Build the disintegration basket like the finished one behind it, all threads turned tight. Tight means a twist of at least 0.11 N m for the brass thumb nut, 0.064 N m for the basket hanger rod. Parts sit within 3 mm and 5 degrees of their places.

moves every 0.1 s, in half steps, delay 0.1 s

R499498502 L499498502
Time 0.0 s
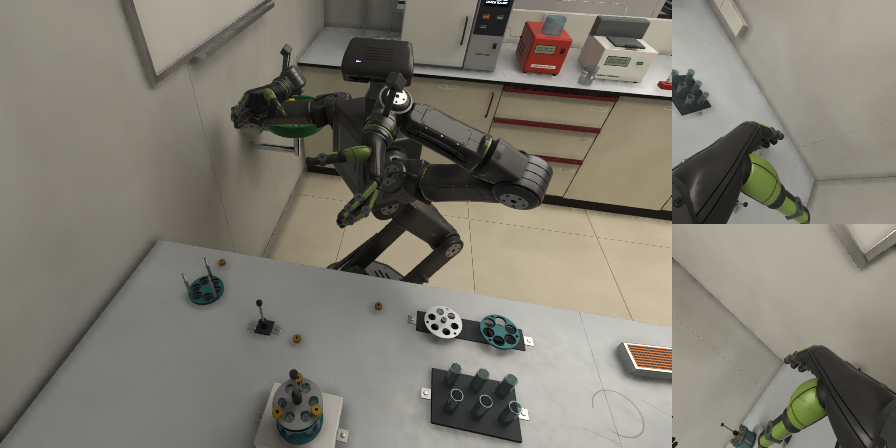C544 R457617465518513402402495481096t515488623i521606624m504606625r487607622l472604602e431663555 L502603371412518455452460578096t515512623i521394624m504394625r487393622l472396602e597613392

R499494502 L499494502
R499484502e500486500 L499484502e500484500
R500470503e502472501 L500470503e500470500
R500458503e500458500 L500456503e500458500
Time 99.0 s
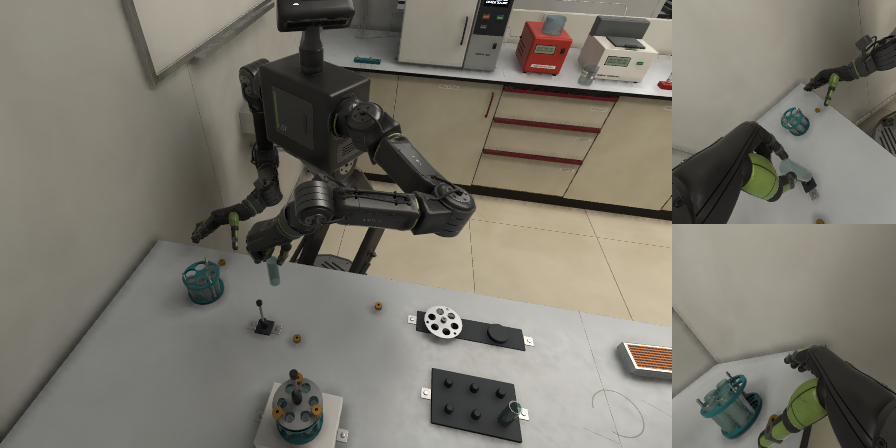C544 R420697429481537409402484514096t515488623i521606624m504606625r487607622l472604602e441700542 L465658383500600500594500466009t515469624i515435625m506455563r490457556l478458551e556632387

L376492554500546500500e358518462
L379490554499544502500t500489497e357512476
L381492555499544502500e355504490
L382492554500544500500e354494503
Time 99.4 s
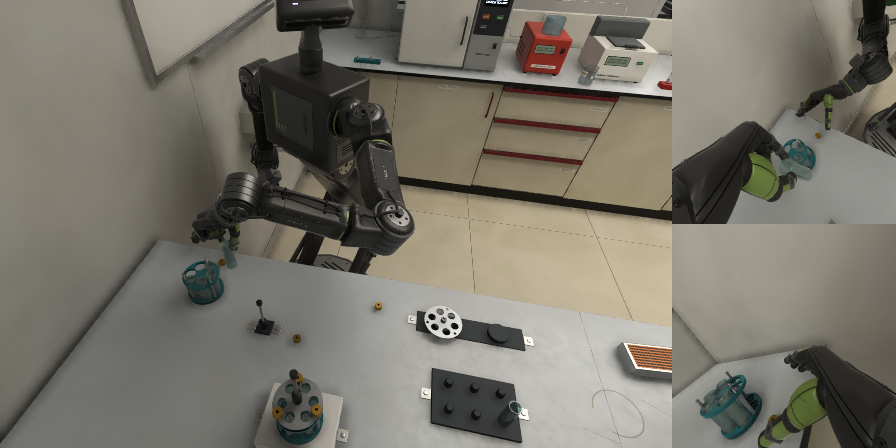C544 R420697429481537409402484514096t515488623i521606624m504606625r487607622l472604602e441700542 L439657394500600500577500436009t515469624i515435625m506455563r490457556l478458551e524635382

L390492550499542502500
L407500543499534502500
L440522530500522503500
L470542516500512503500
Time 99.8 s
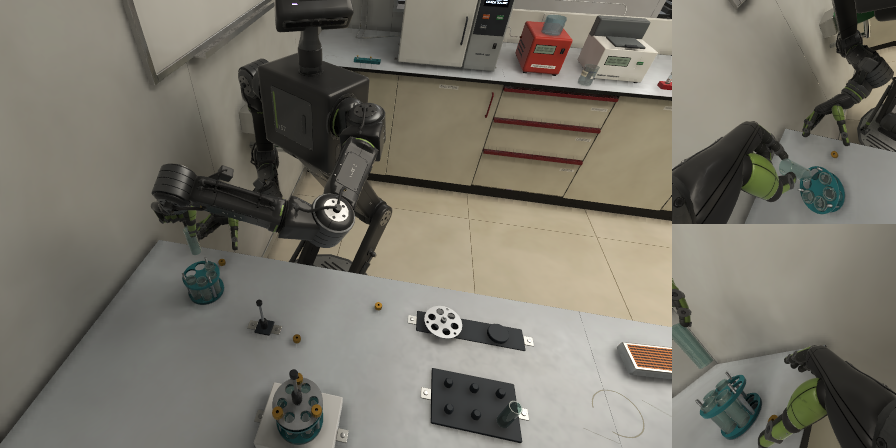C544 R419697429481537409402484514096t515488623i521606624m504606625r487607622l472604602e441701542 L418659403500600500558500418009t514469624i515435625m506455563r490457556l478458551e500634386

L490544505
L502534501500500500500
L502518501
hold
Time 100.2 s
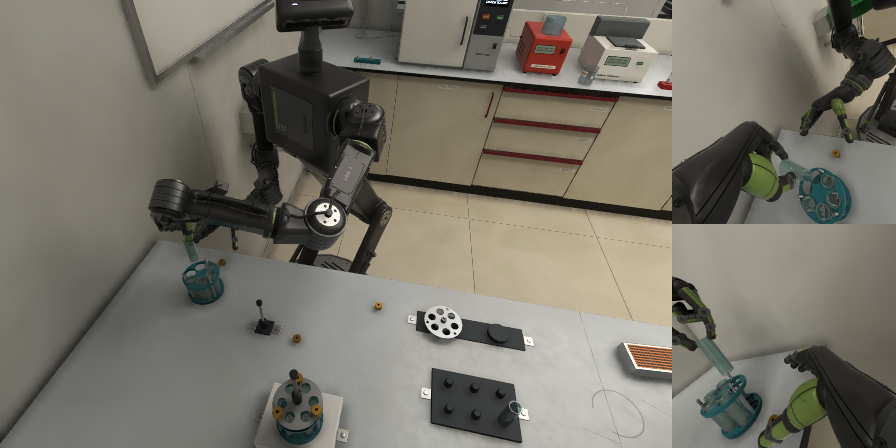C544 R420697429481537409402484514096t515488623i521606624m504606625r487607622l472604602e441701542 L417667403500600501556500417009t514469624i515435625m506455563r490457556l478458551e499638387

L500498503
hold
hold
hold
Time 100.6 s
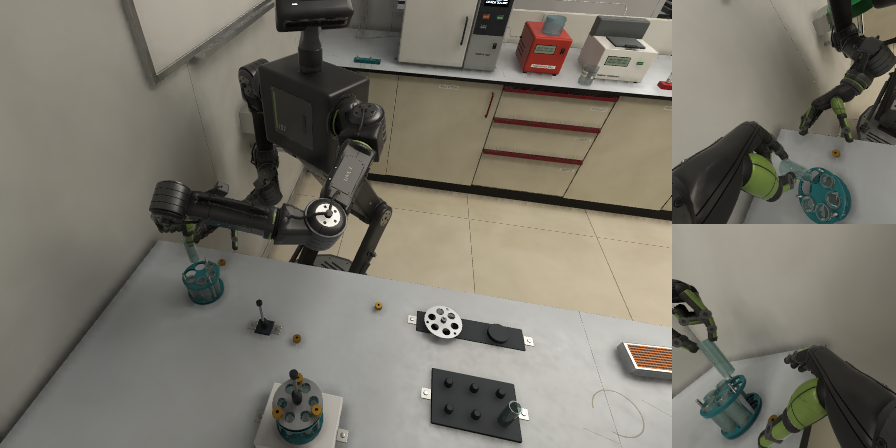C544 R420697429481537409402484514096t515488623i521606624m504606625r487607622l472604602e441701542 L417667403500600500556500417009t514469624i515435625m506455563r490457556l478458551e499638387

L503498503
L505498504
hold
hold
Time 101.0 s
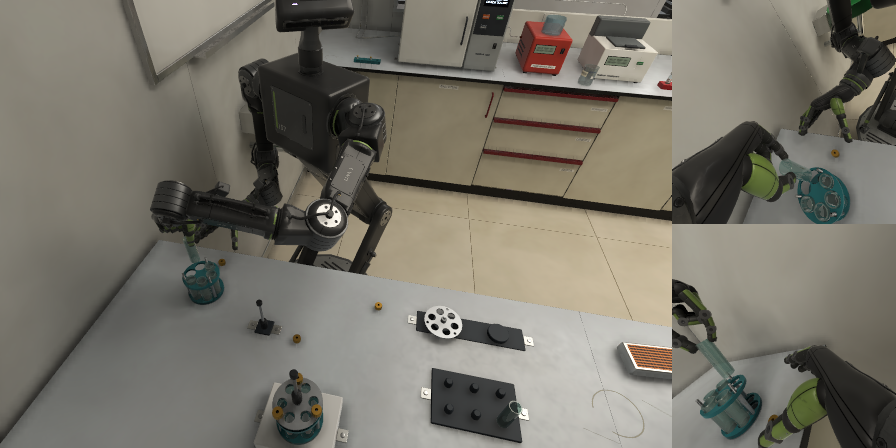C544 R420697429481537409402484514096t515488623i521606624m504606625r487607622l472604602e441701542 L418667403500600500556500417009t514469624i515435625m506455563r490457556l478458551e499638387

hold
L506506502
L507516504
L507522504
L503524503
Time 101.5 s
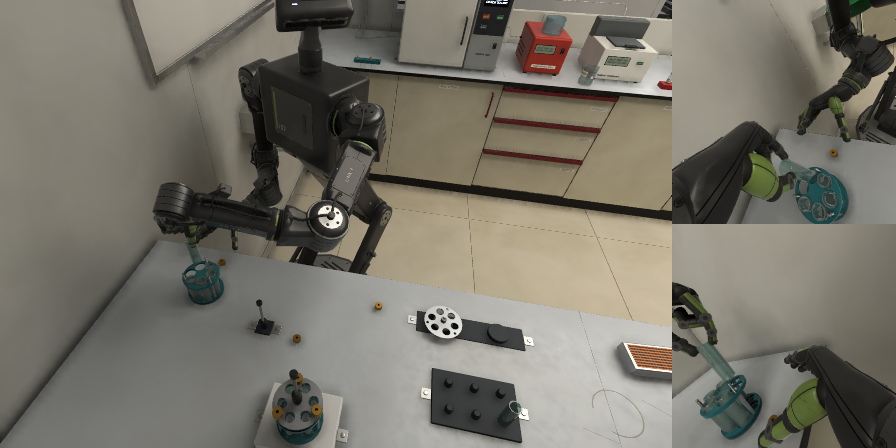C544 R420697429481537409402484514096t515488623i521606624m504606625r487607622l472604602e441701542 L419669404500600500556500417009t514469624i515435625m506455563r490457556l478458551e501640387

L500520503
L500516503
L500516503
L500520503497500500500
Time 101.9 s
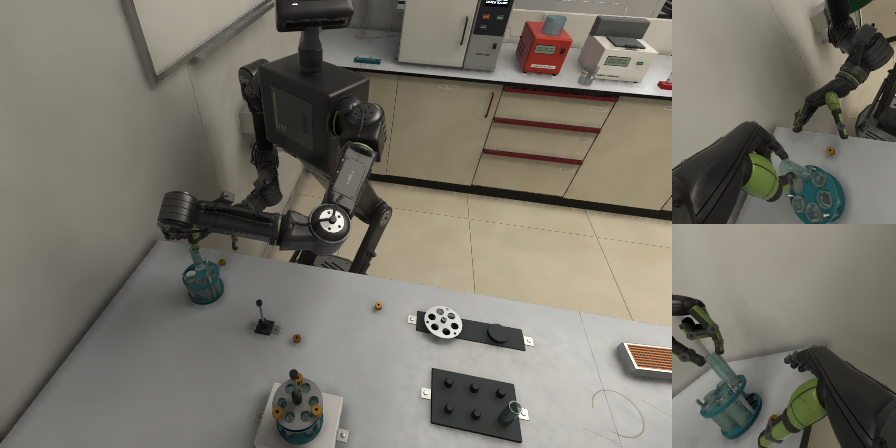C544 R420697429481537409402484514096t515488623i521606624m504606625r487607622l472604602e441701542 L419674404500600500556500417009t514469624i515435625m506455563r490457556l478458551e501643387

L500530503
L502538501
L500542500e505514504
L500542500
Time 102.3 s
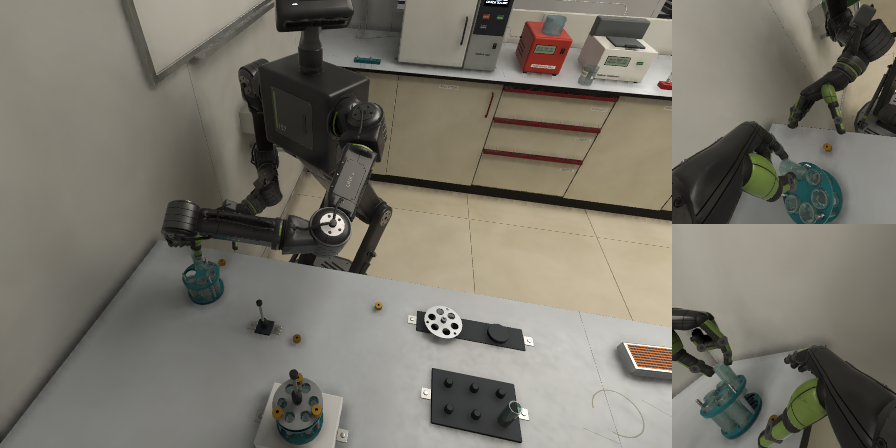C544 R420697429481537409402484514096t515488623i521606624m504606625r487607622l472604602e441700542 L419682404500600499556500417009t514469624i515435625m506455563r490457556l478458551e502646388

L500534503
L500524503
L500514503
L500508503
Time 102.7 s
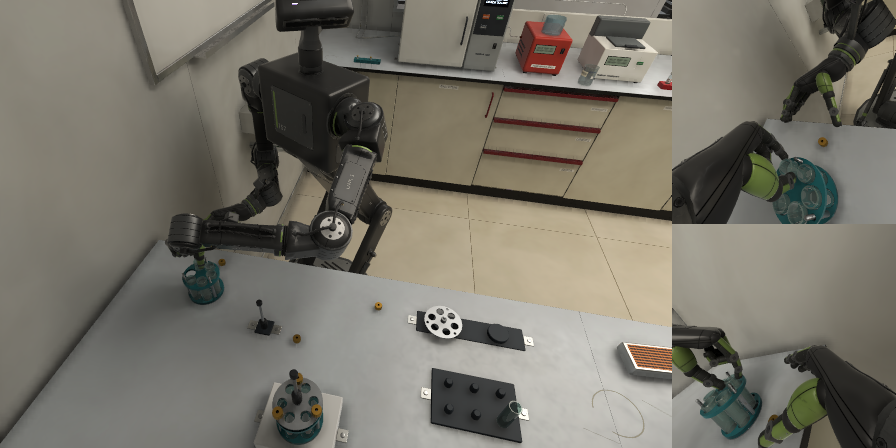C544 R420697429481537409402484514096t515488623i521606624m504606625r487607622l472604602e441700542 L419689403500600499556500417009t514469624i515435625m506455563r490457556l478458551e503649389

L500504503
hold
hold
L503500500
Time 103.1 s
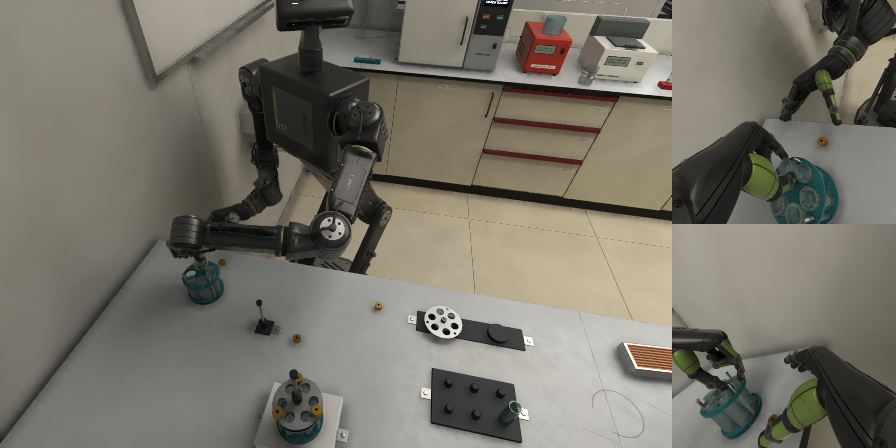C544 R420697429481537409402484514096t515488623i521606624m504606625r487607622l472604602e441700542 L418689404499600499556500417009t514469624i515435625m506455563r490457556l478458551e503649389

L503496500
L502496501
hold
L502496501502500501500
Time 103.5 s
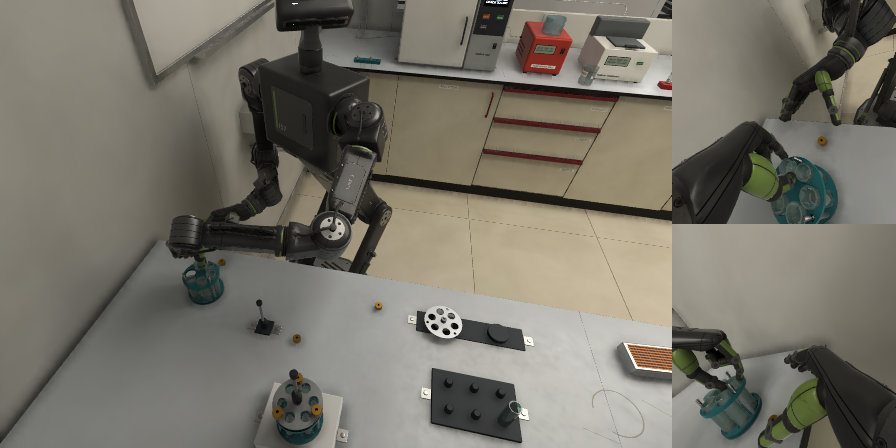C544 R420697429481537409402484514096t515488623i521606624m504606625r487607622l472604602e441700542 L419689403500600499556500417009t514469624i515435625m506455563r490457556l478458551e503649389

L502496501503500503500
L502496501503500503500
L502498501503500503500
L502500501
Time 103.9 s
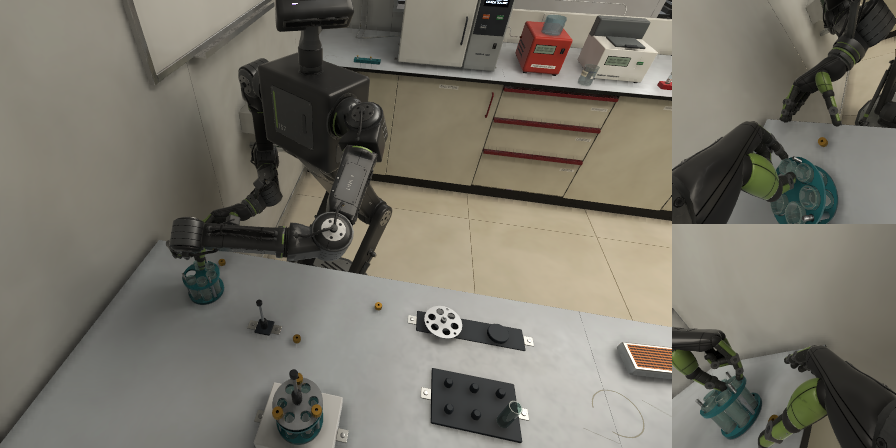C544 R420697429481537409402484514096t515488623i521606624m504606625r487607622l472604602e441700542 L419689403498600501556502417009t514469624i515435625m506455563r490457556l478458551e504649389

L502502501
L500502503
L500504503
Lt502490497
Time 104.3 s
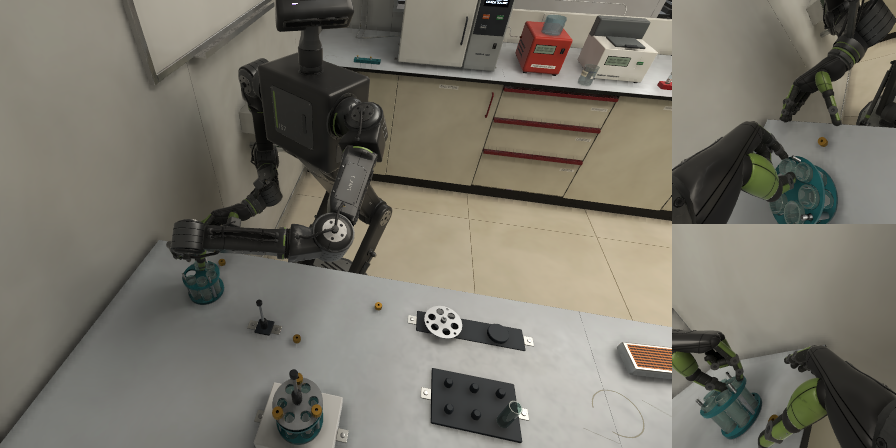C544 R420697429481537409402484514096t515488623i521606624m504606625r487607622l472604602e441700543 L419690403498600502556503417009t514469624i515435625m506455563r490457556l478458551e504650389

hold
hold
Li502509498
Lt501496499i501504499
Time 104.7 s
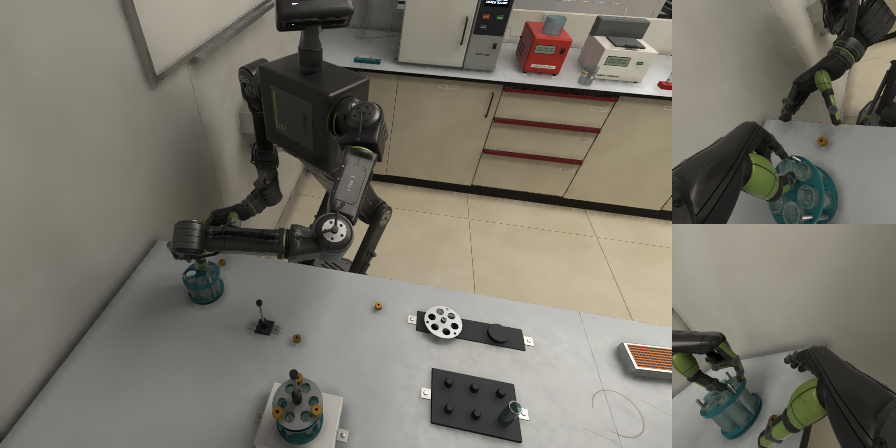C544 R420697429481537409402484514096t515488623i521606624m504606625r487607622l472604602e441700542 L419690403498600502556503417009t515469624i515435625m506455563r490457556l478458551e504650389

Lt500501500i500499500
Lt499503500i499498500
Lt500505500i500496500
Lt500504500i500497500
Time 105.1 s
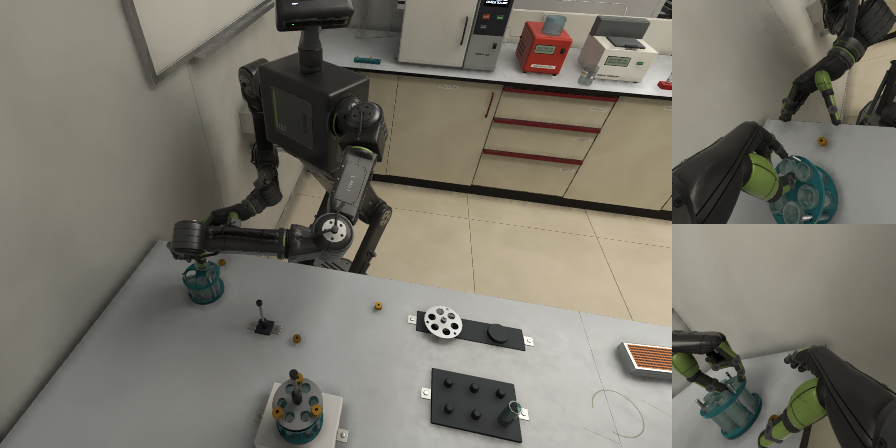C544 R420697429481537409402484514096t515488623i521606624m504606625r487607622l472604602e441700542 L419690403498600502556503417012t515471624i515432625m506455563r490457556l478458551e504650389

Li500499500
Lt500502500
hold
L500488503
L500474503
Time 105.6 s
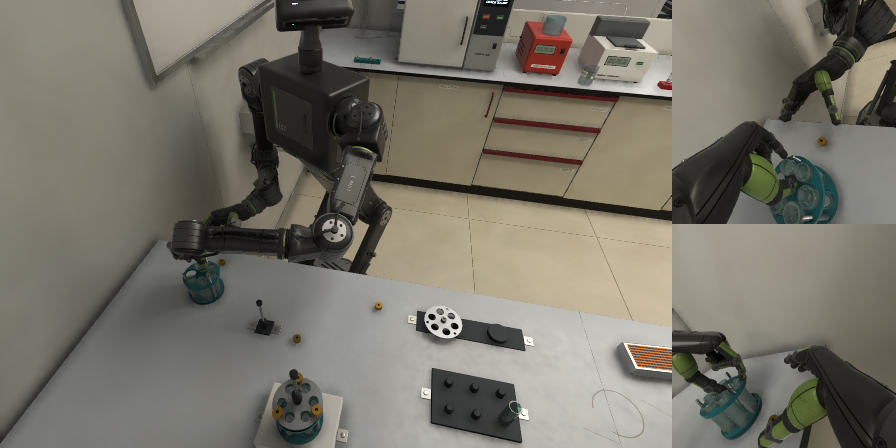C544 R420697429481537409402484514096t515488623i521606624m504606625r487607622l472604602e441700542 L419690403498600502556503417016t514474624i515431625m506455563r490457556l478458551e504650389

L502458501t500502500i500499500m500501504r500502504l500501503
L502450501m500502507r500501503
L506438500500498500500m500501509r500502507l501502506
L514428496500494500500i500499500r500500504l500501504
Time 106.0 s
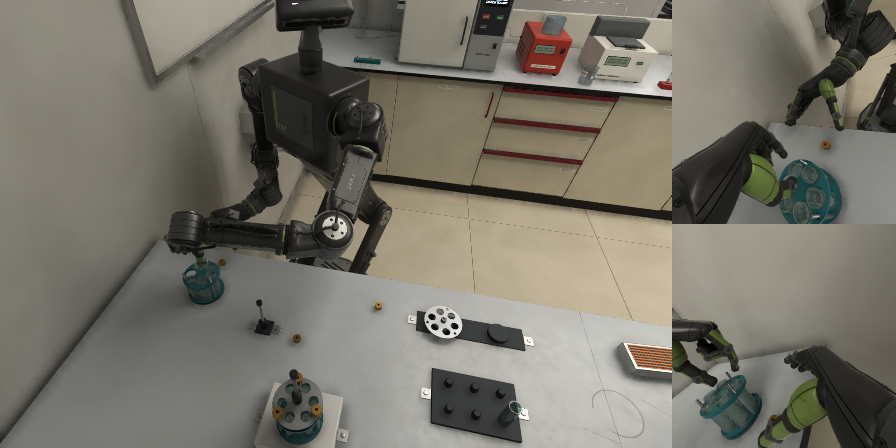C544 R420697429481537409402484514096t515488623i521606624m504606625r487607622l472604602e441700542 L419681403498600502556503417018t514476624i515430625m506457568r490458559l478459553e503645387

L545442478500482500500t501501501m500499504r500500504l500500503e550476479
L585472460501466498500m500500502r500500502l500500502e603488476
L610494447501456498500m500500502r500500502e636496483
L619502442500454500500e643494497
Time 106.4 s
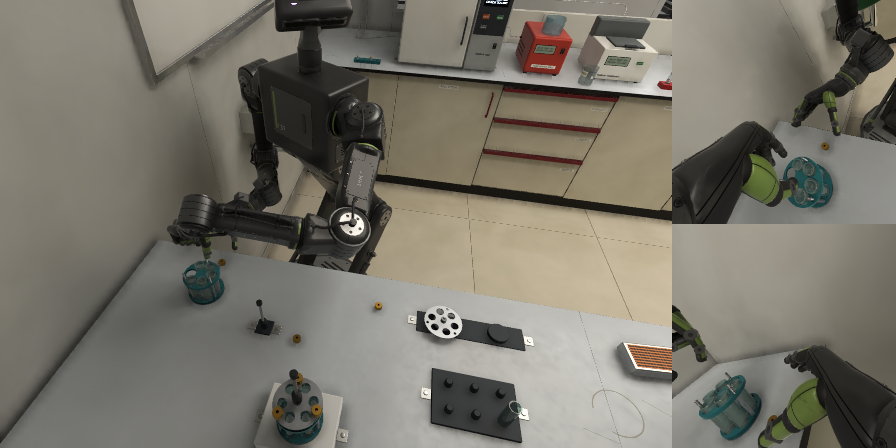C544 R419697429481537409402484514096t515488623i521606624m504606625r487607622l472604602e441701543 L432671397498600502571503429019t515477625i515429625m506457573r490459564l478460558e523642383

L618504443500454497500r500501501l501500501e642486510
L614504445500454497500r500501501
L612504444500454497500
L615502444500454497500r500501501l500501501
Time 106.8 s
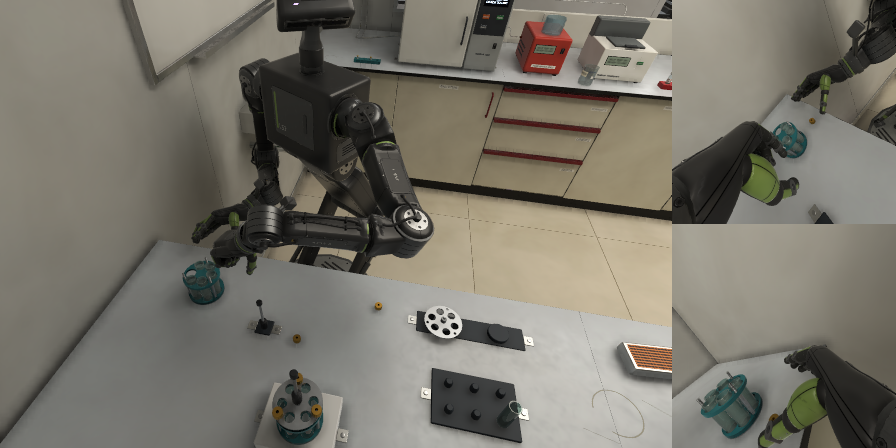C544 R420697429481537409402484514096t515488623i521606624m504606625r487607622l472604602e441700543 L458673384498600501591502459019t515477625i515429625m506457574r490459565l479460559e554638387

L617502445500454500500
L616504442498454499500r500500501
L616504442500452497500
L615502444500452497500
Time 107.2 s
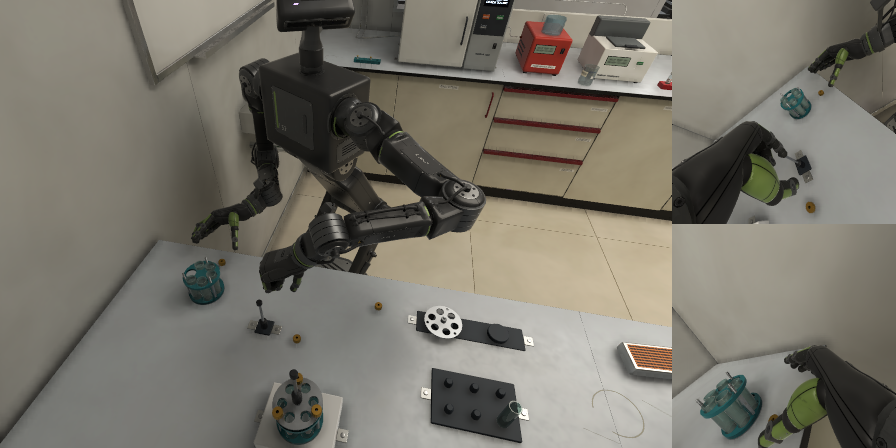C544 R420697429481537409402484514096t515488623i521606624m504606625r487607622l472604602e441700543 L483674371499600500600501493019t515477625i515429625m506457574r490460566l478461560e577625400

L615502444500454497500
L615502444498454499500e547442556
L615504444498454499500e538452554
L616504442500452500500
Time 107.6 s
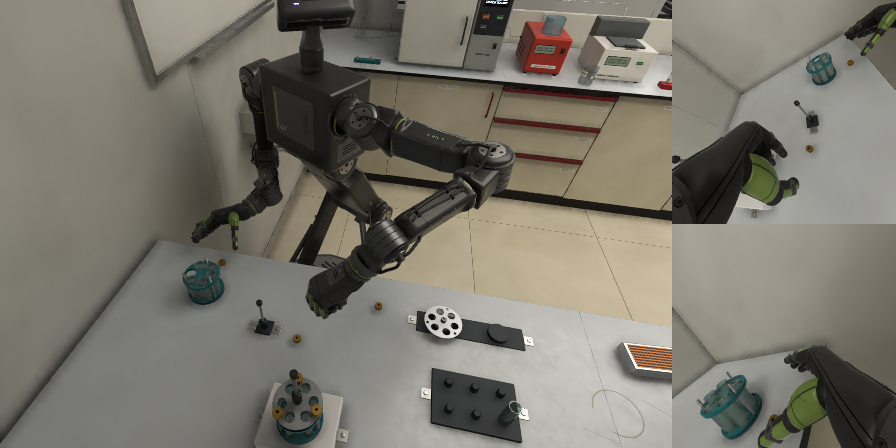C544 R420697429481537409402484514096t515488623i521606624m504606625r487607622l472604602e441700543 L509675358500600500596500529019t515477625i515429625m506457574r490460566l478461560e588611413

L615504444500454500500
L616502442498454499500
L612504444500454497500
L612504444501452498500
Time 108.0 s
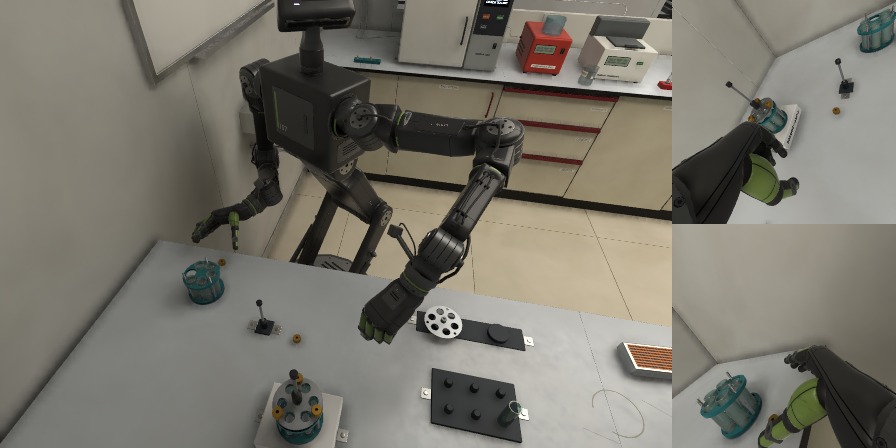C544 R420697429481537409402483514096t515488623i521606624m504606625r487607622l472604602e441701543 L535676345500600500579500561019t515477625i515429625m506457574r490460566l478461560e592606420

L614504442500452500500
L615504444498454499500
L612502444498454499500
L612502444498454499500
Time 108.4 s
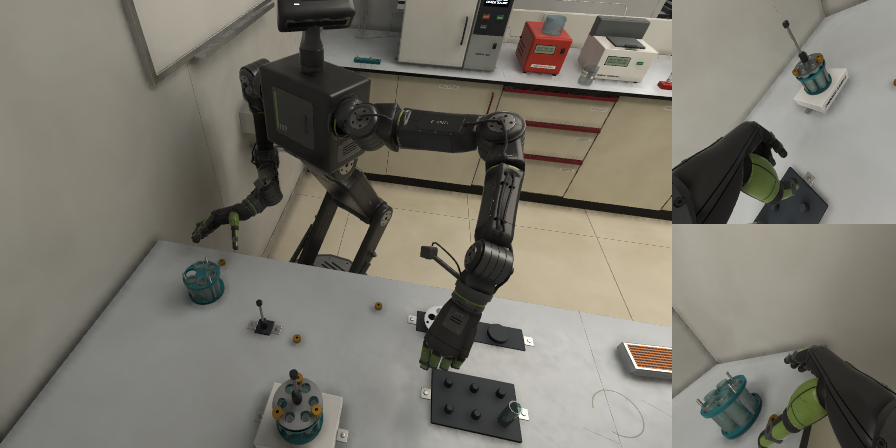C544 R420697429481537409402483514096t515488623i521606624m504606625r487607622l472604602e441701543 L561677332500600500553500585019t515477625i515429625m506457574r490460566l478461560e592605420

L608504446498456499500
L600504449500458500500
L586504456501462498500
L571504464500470497500
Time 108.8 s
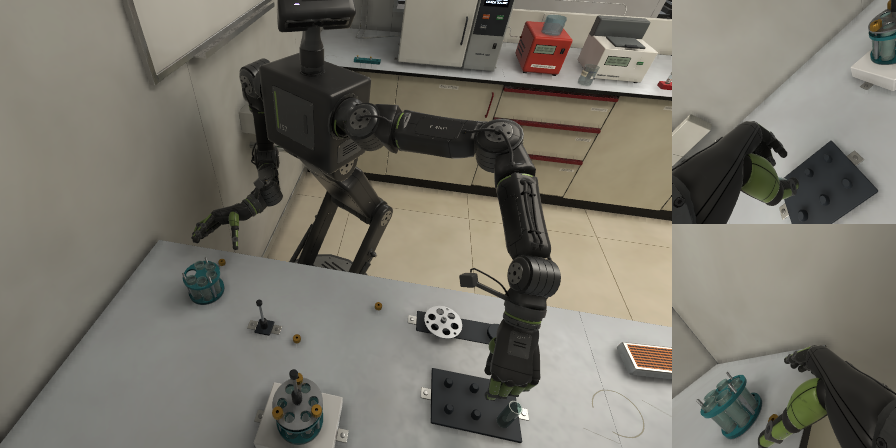C544 R420697429481537409402483514096t515488623i521606624m504606625r487607622l472604602e441701543 L584678320499600500522500598019t515477625i515429625m506457574r490460566l478461560e589610414

L544512477498480499500
L516520490
L501518498
hold
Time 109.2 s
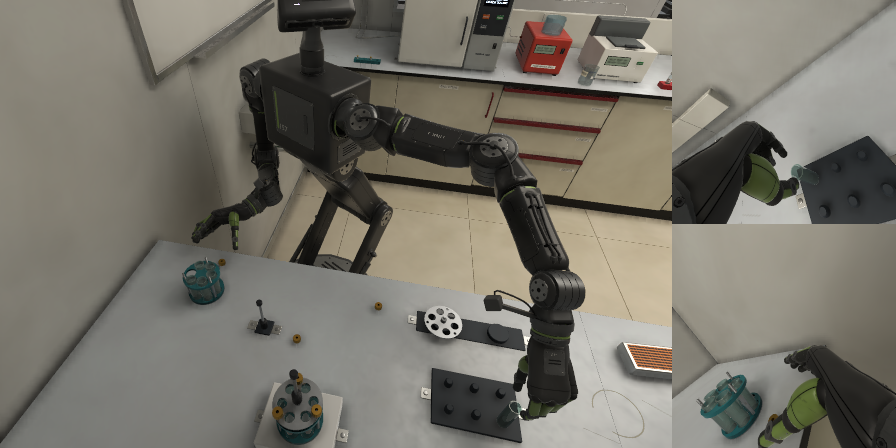C544 R420697429481537409402484514096t515488623i521606624m504606625r487607622l472604602e441701543 L593682315500600500510500600019t515477625i515429625m506457574r490460566l478461560e588613411

hold
L496498502
hold
L496498502
L493498502
